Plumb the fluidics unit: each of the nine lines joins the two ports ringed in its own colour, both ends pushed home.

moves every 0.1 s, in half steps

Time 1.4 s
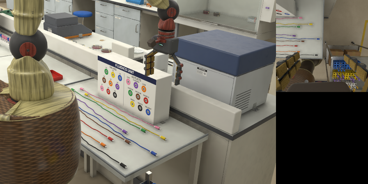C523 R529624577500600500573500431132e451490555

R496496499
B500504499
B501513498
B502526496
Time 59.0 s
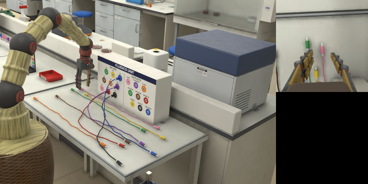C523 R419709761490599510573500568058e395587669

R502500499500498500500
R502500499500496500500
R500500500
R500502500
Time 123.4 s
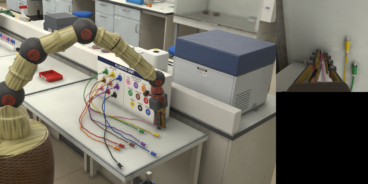C523 R537715650513598516436520426012e445587614

R475480481500502500500
R459476465499510498500
R450482458500520500500
R457500466500518500500
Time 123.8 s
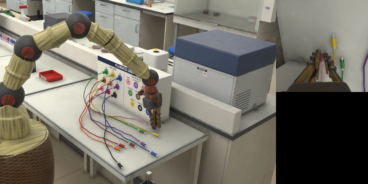C523 R528711642515598515430521432012e439580610

R474516479500512500512
R489518491
hold
hold
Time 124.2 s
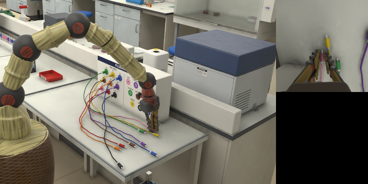C523 R527715641516598514428521434019e438580609

hold
hold
R497494499
R495482497
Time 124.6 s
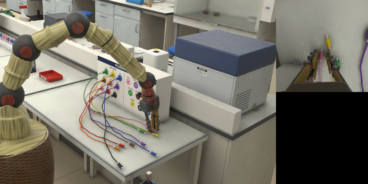C523 R527714641516598514428521434025e437580609

R494466496
R492458494
R490460495
R492474496
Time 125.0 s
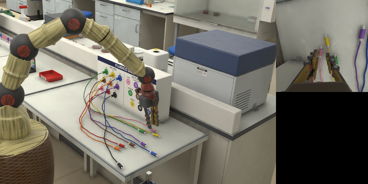C523 R525707640516598514428521434024e434576608

hold
hold
hold
R494484502
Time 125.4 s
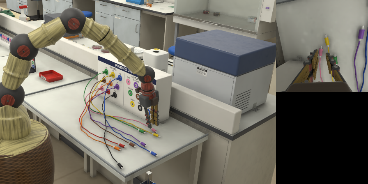C523 R525707639516598514428521434024e434576608

R488468502
R477440501495500497500
R466416501489502497500
R458394501475502494500
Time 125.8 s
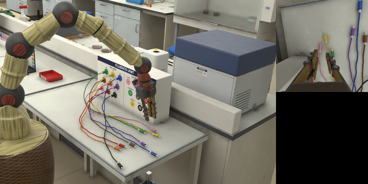C523 R521694640518598509428519433024e426570608

R454384503461504492500
R453380503454504490500
R454380503454504490500
R458390501463504491500
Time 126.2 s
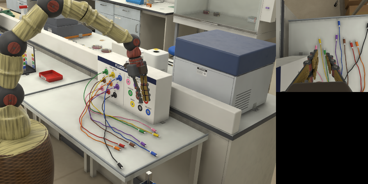C523 R512674640524596483427506431024e411560611

R465402501475504494500
R472430499487502498500
R483456499
R491480499
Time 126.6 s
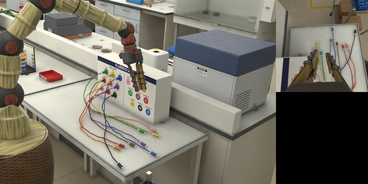C523 R507658640527592472427501432025e404556611

R497492499
hold
hold
hold
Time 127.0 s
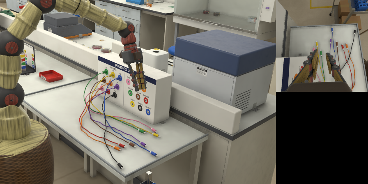C523 R507658640526592472426500432024e403556611

hold
R497498497
hold
hold
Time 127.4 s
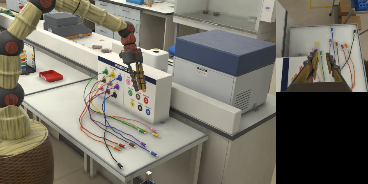C523 R507658640526592472426500432024e403556611

R499496498
hold
hold
R504508494
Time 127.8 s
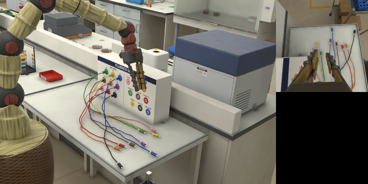C523 R507658640526592472426500432025e403556611

R512526492
R527554487501498502500
R540578482504494505500
R551598477510490511500
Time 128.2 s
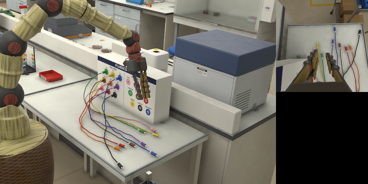C523 R513671637524593474428499430025e410560613

R556606473516486516533
R554612473518482517500
R549614477518482515500
R538610481515486514500
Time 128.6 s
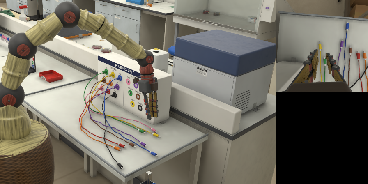C523 R525694633514598487437499423025e428570612

R527598487509490509500
R513572494506494504500
R502544499
R497516499
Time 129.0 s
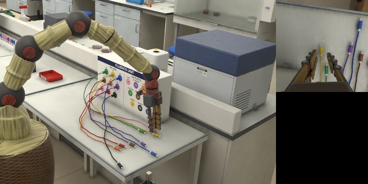C523 R528709631510599491439499421036e438579612

hold
hold
R498496501
hold
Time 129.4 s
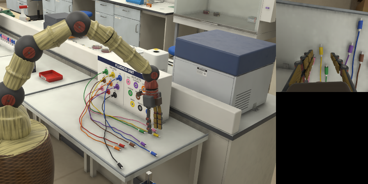C523 R528709631511599491439499421058e438579612

hold
hold
hold
hold
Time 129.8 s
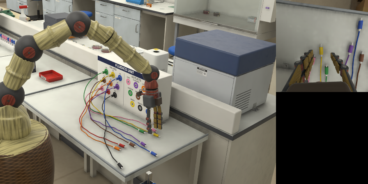C523 R528709631511599491439499421057e438579612

hold
R496496501
hold
hold
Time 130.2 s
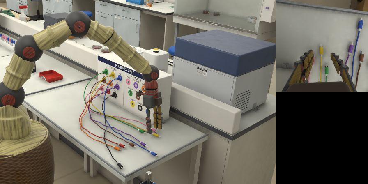C523 R527709632511599491439499421057e438579612

hold
R498496501500500500467
R498498501
R496500501
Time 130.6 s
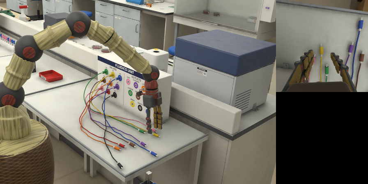C523 R527709632511599491439499421057e438580612

R496502501
R494500502
R496500501501498497500
R496500501
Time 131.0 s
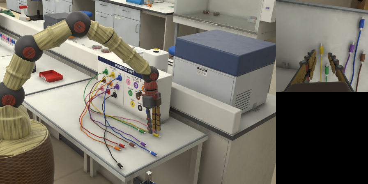C523 R527710632511599492440500420035e438580612

R496500501
R496502501
R496506501
R497508499
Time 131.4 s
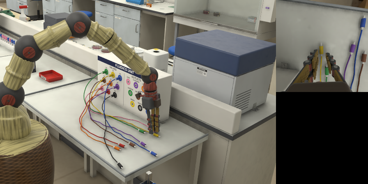C523 R527712632512599492440500420024e438580612

R497506499
R497506499
R498506501
R500506500
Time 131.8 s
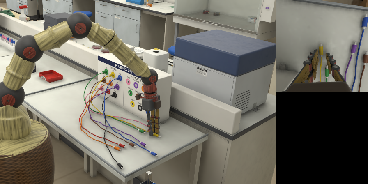C523 R527714632512599492440500420024e439581613

R501504497
R501504496
R501502497
R501504497
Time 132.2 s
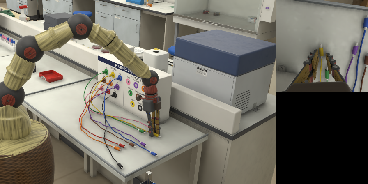C523 R528715632512599492440500420024e440582613

R497496499
R496496499
hold
hold
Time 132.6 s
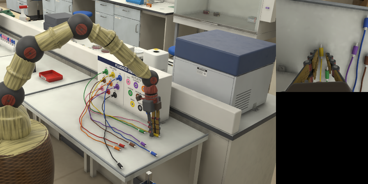C523 R528715631512599492440500420024e440582612

hold
hold
R498498501500500500475
R498500501
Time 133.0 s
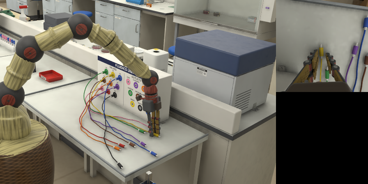C523 R528715632512599492440500420024e440582613

hold
hold
R496500499
hold
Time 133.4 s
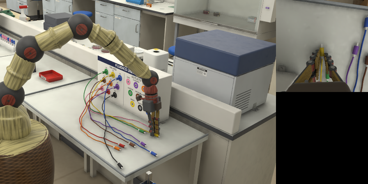C523 R528715632512599492440501420013e440582613

hold
hold
hold
hold
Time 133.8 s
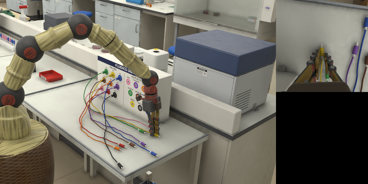C523 R528715632512599492440501420012e440582613

hold
hold
R496484501
R492466503
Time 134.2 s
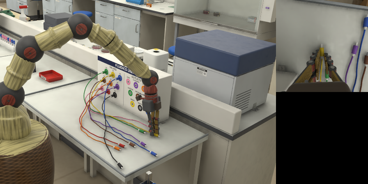C523 R527715632511599492440500420012e440582613

R485436513500492500500
R473420526500480500500
R459422541500460500500
R446444552498444501500
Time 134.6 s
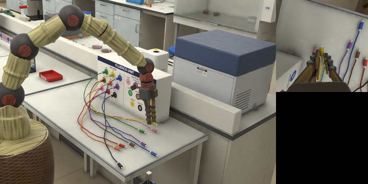C523 R521700638513599494457500410012e431574612

R440470560499434503500
R437486565501432502500
R436500566501432502500
R436504566501432502500
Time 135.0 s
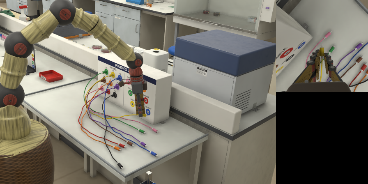C523 R508698651514599500504499400012e422568615

R436508566501432502500
R436508566501434502500
R436508566501434502500
R438508567500434500500
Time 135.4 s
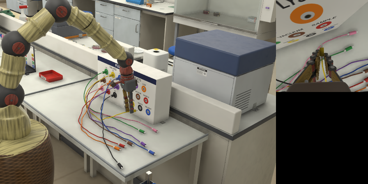C523 R497700663512599505544499410012e417567618

R444506573502446499500
R452508577503462501500
R475504563501480502500
R497502543501492502500
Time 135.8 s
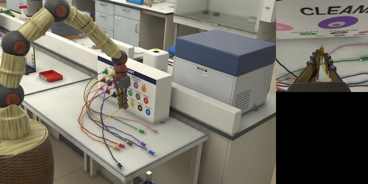C523 R488702678510599508568499427012e414567624

R506498519
hold
hold
hold
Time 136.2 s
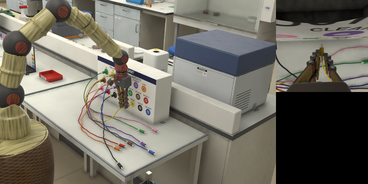C523 R489702680510599509568500427012e415568625

hold
hold
hold
R501498497
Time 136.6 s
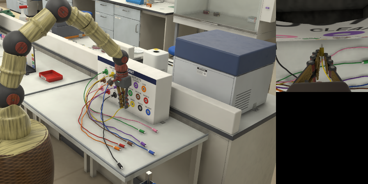C523 R489702680510599509568500427012e415568625

hold
hold
hold
hold
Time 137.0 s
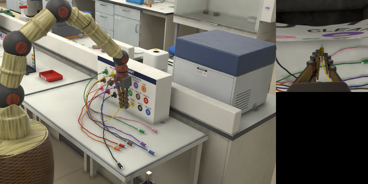C523 R489702680510599509568500427012e416568625

hold
R499496498
R503496501
R506494504
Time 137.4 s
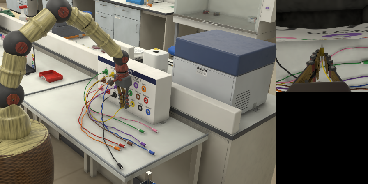C523 R489702680510599509568500427012e416568626

R506494506502498499500
R506494506
R506494504
R506494504
